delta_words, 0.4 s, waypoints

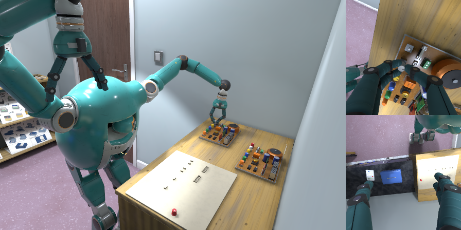R -241 176 542, 0 100 0, 61 0 79, 126, tips 0 -75 146, 12 74 147, -12 74 147. L 311 564 1243, -9 100 -3, 97 8 -24, 5, tips 0 10 145, 12 -11 146, -12 -11 147. Base. Camera 624, 2 40 92, 100 -5 0

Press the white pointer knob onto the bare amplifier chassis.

L left 1 down 8 tipaway 0 close 5t500487494i500510496m500512495 B500500500
